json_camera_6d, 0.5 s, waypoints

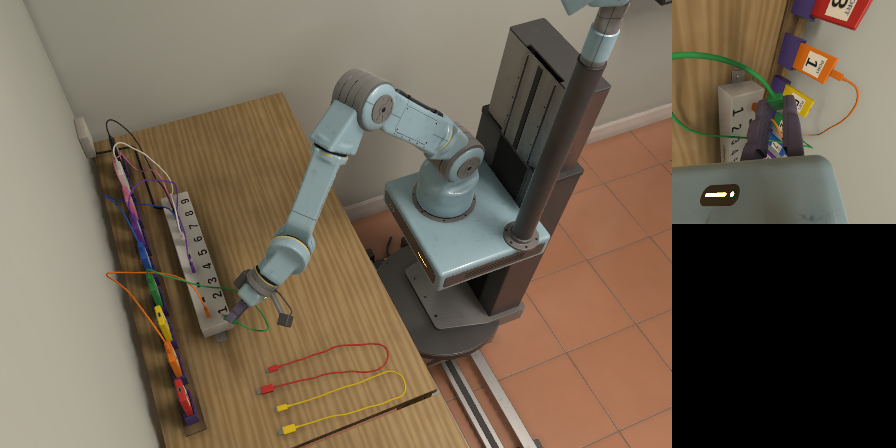R -213 191 1327, -64 73 25, -27 10 -96, 15. Base. Camera 1303, 0 -60 -80
{"arm": {"position": [-0.213, 0.191, 1.327], "rotation": [0.722, 0.680, -0.129, -0.266, 0.101, -0.959], "gripper": 0.015}, "base": [0.000, 0.000, 0.000]}

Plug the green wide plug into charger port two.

{"arm": {"position": [-0.223, 0.145, 1.348], "rotation": [0.235, 0.597, -0.767, -0.555, -0.565, -0.610], "gripper": 0.000}, "base": [0.000, 0.000, 0.000]}
